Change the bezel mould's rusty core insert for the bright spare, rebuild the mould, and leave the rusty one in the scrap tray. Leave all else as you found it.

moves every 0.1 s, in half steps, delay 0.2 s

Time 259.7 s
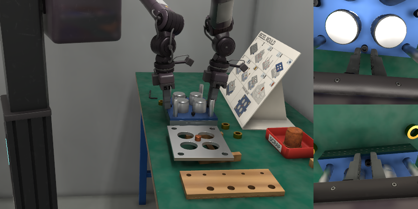C521 R551610544490599497510498401019e541500484 L514611538510599503511502401019e481511597

R490498483 L510496513
R513498477 L486496518
R531498482 L466498514
R535498488 L463500507
R528500494 L471500501
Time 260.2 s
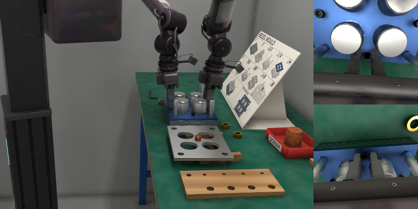C521 R549610542487599500512502401018e544500480 L515610540512599500511498401019e478510600

R517500496 L481500503
R507500494
hold
hold
hold
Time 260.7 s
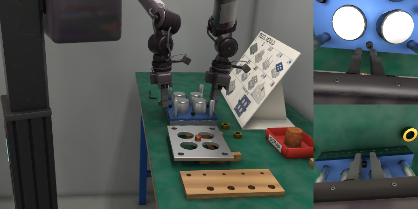C521 R553610542488599499511500401015e543500481 L511610540512599501511500401016e477510601

hold
R500498496
R500500494
hold
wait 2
R482498501 L516500493
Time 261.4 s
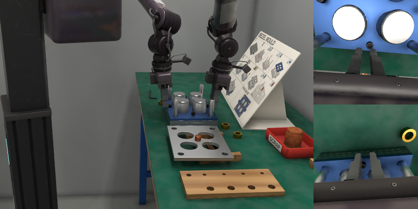C521 R553611541488599499511500401015e543500481 L511610540512599501511500401016e477510601

R468498504 L530500490
R470500501 L527496496
hold
L499498497
hold
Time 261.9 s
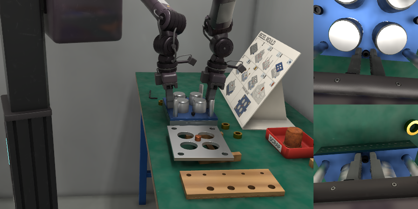C521 R549611543488599499511500401016e543500481 L515610539511599501511500401016e479510599

R497498497
R489498500 L509498493
R482498501 L516498493
R494498487 L503498508
R513498473 L485498520e485488516
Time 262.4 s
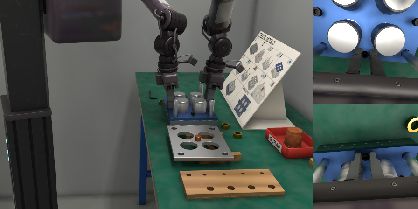C521 R547610543488599498511500401015e543500481 L517610539511599502511500401016e480510598

R529498477 L469498518e478490522
R540498481 L459500511
R533500494 L468502498
R517502505 L489502485
R490502515 L519500475
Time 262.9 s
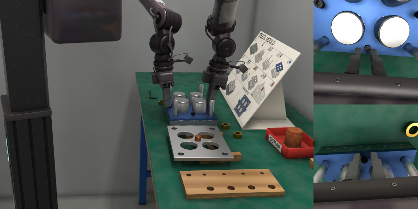C521 R552610542488599500511501401016e544500480 L511610540512599500510499401016e477510601

R472500517 L533500481
R465498506 L536500491
R464498498 L527500498
R482498486e511494489 L505498509
R501496477e511488483 L485496520
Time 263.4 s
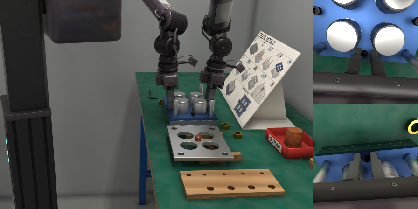C521 R548611543489599497511499401016e542501482 L517611539511599503511501401017e481510597

R523496475e510494487 L469498518
R536498480 L461498512
R537498489 L468502498
R520500499 L489502485e520502482
R500502511 L519500475e531502471
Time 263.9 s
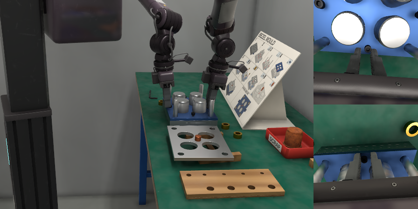C521 R551610542488599500511502401017e544500480 L511610540512599500510499401015e477510601

R479500520 L534500479e528502473
R468498511 L534498490
R459498505 L527498496
R461498489 L503498497
R467498474 L489496500
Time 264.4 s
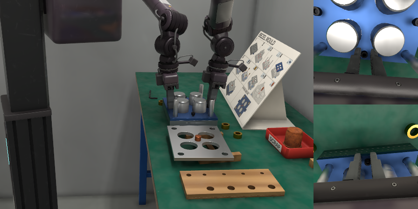C521 R551611544491600498510499401017e542500483 L517611539510599503510502401017e482510597

R504498474 L487496499
R532498478
R540500486
R531502493
R506500496
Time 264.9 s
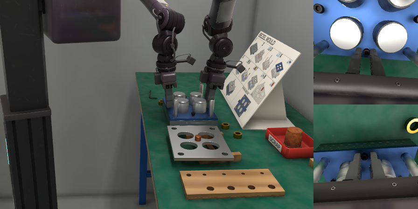C521 R550610542487599500512502401018e544500480 L515610539512599501511500401016e480510599

R484500496 L499500497
R481500494
hold
hold
hold
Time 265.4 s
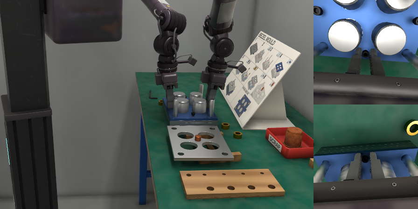C521 R549610543488599499511500401016e543500481 L516610539512599501510500401016e480510599

R489498500
R483498500
R492498488
R508498475
R524498477
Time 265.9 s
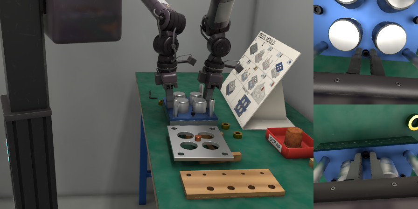C521 R547610542488599499511500401016e543500481 L515610539512599501511500401016e480510599

R537500478
R536500486
R523500492
R500500494
R484500496
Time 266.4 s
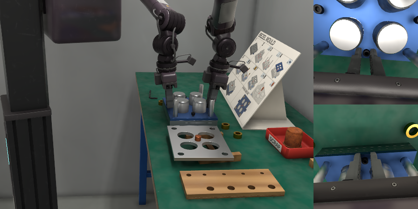C521 R551610543487599500511501401017e544500480 L515610539512599501511500401015e480510599

R478500496
hold
hold
hold
R498500495500500500504 L499498497500500500505
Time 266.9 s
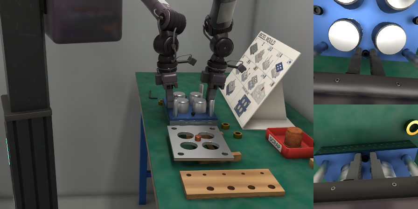C521 R549610543488599499511500401016e543500481 L515610539512599501511500401016e480510599

hold
hold
hold
hold
hold
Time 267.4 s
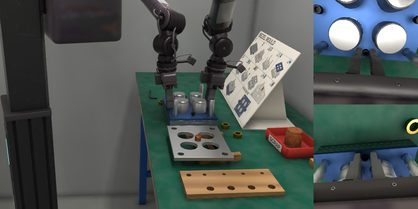C521 R549611542488599499511500401020e543500481 L515610539512599501511500401020e480510599

R498496499 L499496497
R498482499 L501482498
R499460497 L501462498
R499432497 L498434499
R500410496498504499503e503444488 L497412501502504501503e496446509
R497414486498518499500e506448479 L500416511504518501500
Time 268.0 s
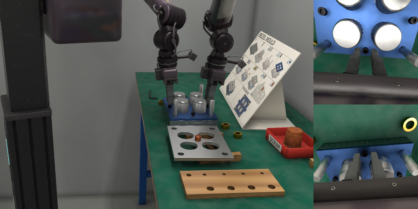C521 R549602542488599499511500401020e545495479 L516602539512599501510500401021e479506600

R493434474496534499500 L503434520503536503500
R492464460495556496500 L506464535504558506500
R490488449494576493500 L510486549506576507500
R484500444494588493500 L516498552506586507500
R476500447494592493500e518516451 L522500548506590507500e490476504
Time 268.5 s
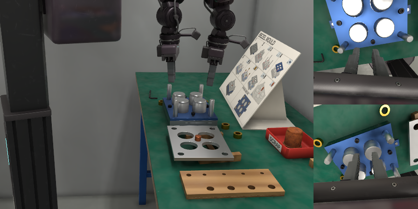C521 R547588534492600500469497405023e549488467 L517588547509600500469503405024e474495605

R467498454494592493500 L527500541506592507500e504474495
R462498461496590494500 L533498535504592506500e513480488
R460502467496586494500e504502484 L537502530501588507500e519484484
R463512474498576495500e501502496 L538510524502576505500e526490478
R473538483498556495500e500524506 L526538515501554503500
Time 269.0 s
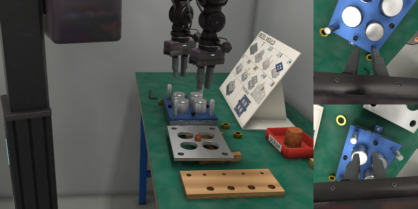C521 R539588523498600500408498461023e552491456 L526588558502600500408501461024e475489604

R481568488499534497500e503544510 L513566510501534503500
R490578494500516500500e499556513 L505578504502516501500
R496576499e496558509 L502576501
R497560497e496542511 L496560499
R498536499e496522509 L498534499
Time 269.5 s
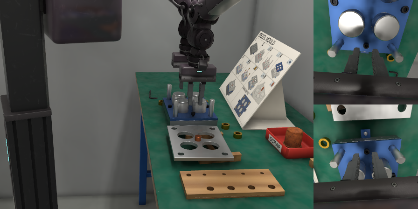C521 R535605520500600500401500489023e552502457 L530605561499600500401499489024e481496599

R496516499 L496518499
R498502499
L499498497
hold
R499498497500500500493 L499498497500500500492
R497496501500496500500 L498496499500498500500
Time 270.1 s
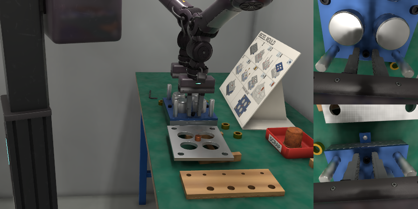C521 R535610521500600500401500489023e552505458 L530610561500600501401500489024e482499598

R495496502500494500477 L496496499500494500477
hold
hold
hold
R498498499501506498500 L498498499500506500500
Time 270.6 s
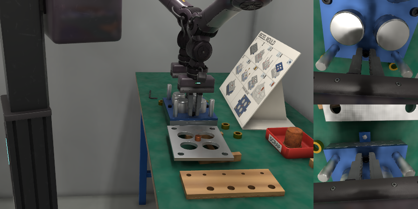C521 R534610521500600500401500486012e551505459 L530610561500600500401500486012e481499599

R498498499501536498500 L498498499500538500500
R498498499500570500500 L498498499500572500500
R500500500500586500500 L498500499500586500500
R500500500500584500510e498520495 L498500499500582500510e515478484
R500500500500552500504 L496500499500552500504
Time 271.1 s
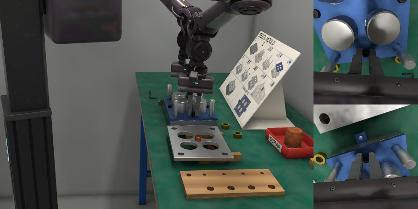C521 R534610521500600500405500530012e551509457 L530610561500600500405500530012e483496597

R500500500500512500500 L496500499500512500500
R500500500500468500500 L498500499500466500500
R499500502500432500500 L501500498500432500500
R497500512500416500500 L500500485500418500500
R494500521500418500500e495480535 L503500477500420500500e504526495
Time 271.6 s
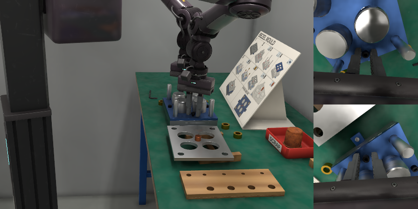C521 R534610521500600500404500528016e551508458 L530610561500600500404500528016e483496597

R484500507500450500500e496486520 L510500491500450500500e509514493
R480498485e502494494 L515498510500482500500
R488500465500498500500 L509498527
R496500457 L502498538
R506500468 L490496530
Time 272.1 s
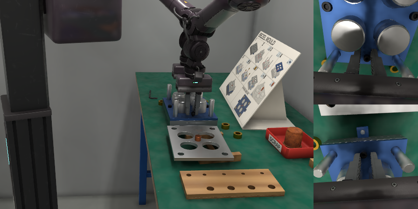C521 R533610522502600501401502489018e551505459 L531611560498600499401498489019e482500598

R515500489 L481496510
R518498514 L481498484
R509498532 L487500467
R500498539 L496500457
R493498529 L504500467
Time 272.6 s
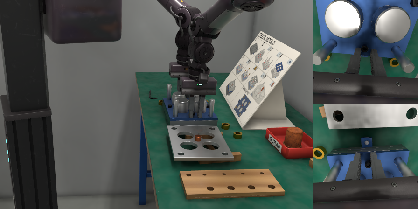C521 R535611520499600499401499488019e551505458 L529610561501600501401501488019e480500600

R486496509 L512500486
R478496489 L519498507
R486500471 L511498526
R493500458e507496473 L504496538
R503500467e506490481 L493496534
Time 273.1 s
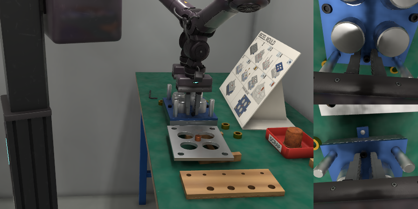C521 R533610522502600501401502489019e551506459 L531611560498600499401498489019e482501598

R514500486e503494488 L481494514e488490514
R518500509 L480496490
R511498526 L486498471
R503498536 L495500459
R496496533 L502500462
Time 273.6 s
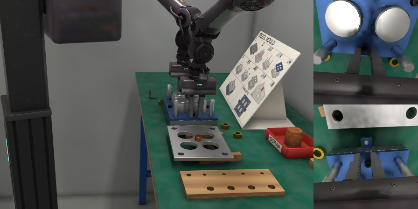C521 R535611520499600499401499488019e551505458 L529610562501600501401501488019e480499600

R485496516 L512500481
R478496496 L519500501
R483500474 L512500524
R490500460 L507498537
R501498466 L496496533
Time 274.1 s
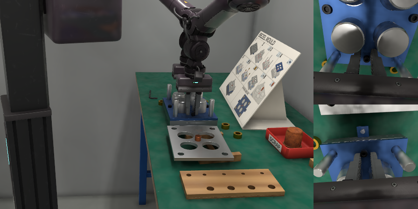C521 R533610522501600500401502489019e551506460 L531611559498600499401498489019e483500597

R511498483 L484494517
R516498504 L481496494
R514500523 L482500475
R506498535e493498534 L491500462e517500483
R498498536 L499500459
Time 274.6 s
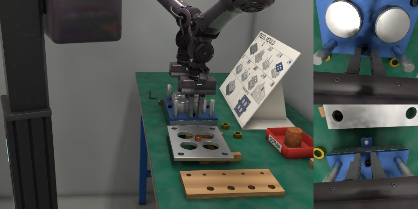C521 R535611520499600499401499488019e552506458 L529610562501600501401501488019e480500600

R488496519 L510500476
R479496498 L519500497
R481498477 L515498521
R490500461 L507498535
R500500463 L497496535
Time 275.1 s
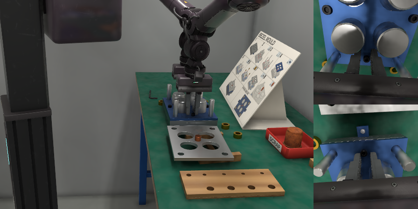C521 R533610523501600500401501489019e551506460 L531611559498600499401498489019e483500597

R509500478 L487496521
R515500500 L481496499
R517500517 L480498479
R506498533 L489500463
R500498539 L496500455
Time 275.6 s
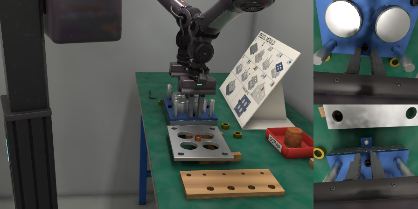C521 R535611519499600499401499488019e552505457 L529610563501600501401501488019e480499600

R490498524 L507500471
R481496503e497496512 L516498491
R480498479 L517498517
R489500463 L508498533
R499500461 L498496538e491490512
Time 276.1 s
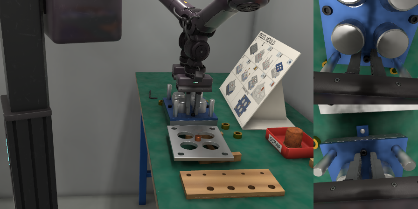C521 R533610523501600500401501489018e551505461 L531611558498600499401498490019e483501597

R505500472 L491494527
R504500484 L492496514
L494498504
hold
hold
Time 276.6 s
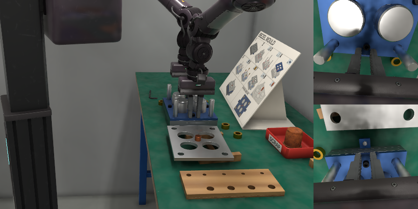C521 R534610518500600500401500489016e552505456 L530610564500600500401500489016e480499600

R497498512 L500498485
R495498524 L502498475
R495498517 L499500480
hold
L499498497
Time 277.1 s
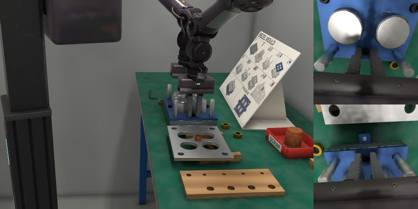C521 R534610521500600500401500489016e551506459 L530610561500600500401500489016e481499599

hold
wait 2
L500498485
L503498475
L512498487
L515500510
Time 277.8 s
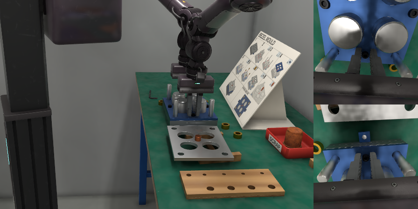C521 R534610521500600500401500489016e551506459 L530610558500600500401500489016e483500597

L508500529
L503500542
L493498534
L483498515
L480498490
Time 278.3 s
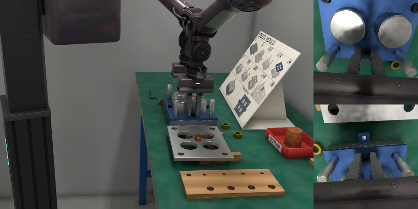C521 R534610521500600500401500489016e551506459 L530610563499600500401499489016e481500599

L484498470
L493496458
L500496457
L510498476
L519500497e518498481
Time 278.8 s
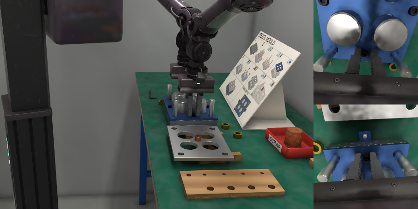C521 R534610521500600500401500489016e552506459 L530610559501600501401501489017e482500599

R500500500 L515500521
L505500536
L496500542
L491500529
L492498503
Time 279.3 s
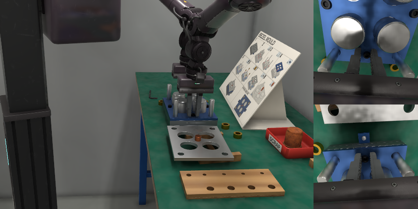C521 R534610521500600500401500489016e551505459 L530610562499600499401499489017e481499598

L497498481
L498496478
hold
hold
hold
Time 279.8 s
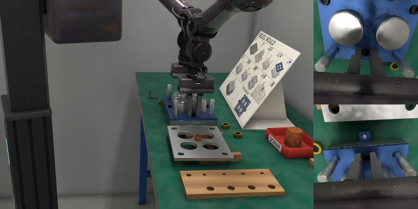C521 R534610521500600500401500489016e551505459 L530610560500600500401500489016e481499599

hold
hold
R498498499500500500504 L499500497500500500504
hold
L498498499
hold
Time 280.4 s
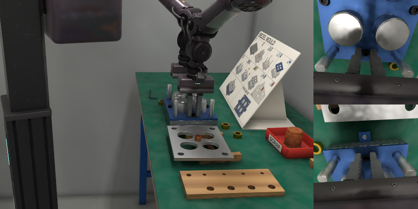C521 R534610521500600500401500489016e551505459 L530610561500600500401500489016e481500599

hold
hold
R499496497 L498490499
R499488497 L498476499
R498474499 L499450497
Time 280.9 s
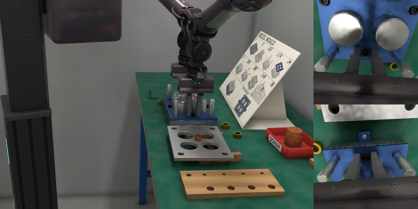C521 R534610521500600500401500489020e551505459 L530610561500600500401500489020e481499599

R498458499 L499420497
R499444497 L490410509500500500510
R499432497 L474420528500502500500e462448524
R500432500500496500510 L454446550500506500500e445464534
R504440501500492500500e499454497 L438476570500508500500e426482544
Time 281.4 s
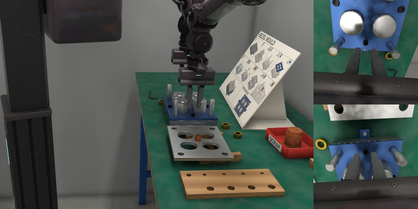C521 R534600521500600500401500489020e552499456 L529593562500600500401500490020e475488604

R510458502500482500500e496448505 L430494582500506500500
R518482503500468500500e495460507 L430498584500506500500
R526498504500456500500 L430500584500508500500
R535506503500448500500 L429500581502508501500
R538508502500446500500 L433508576502506501500
